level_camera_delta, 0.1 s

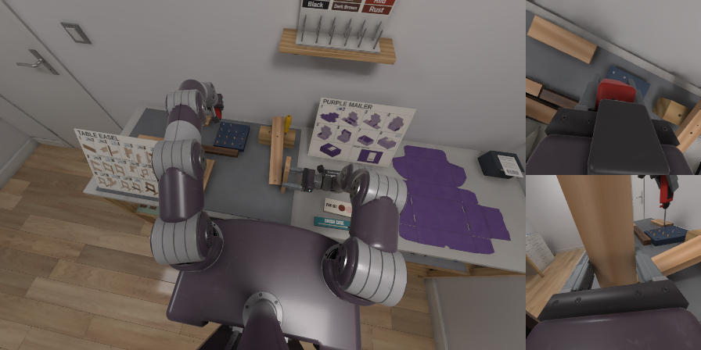R 103 797 411, -98 0 18, 18 0 98, 70. L -227 709 744, -5 85 53, 100 1 9, 46. Base. Head 10 62. Camera 918, 0 88 47, 100 0 0

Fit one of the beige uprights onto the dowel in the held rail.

R500500500500500500490 L503497500500500501490 B500500500 E501500
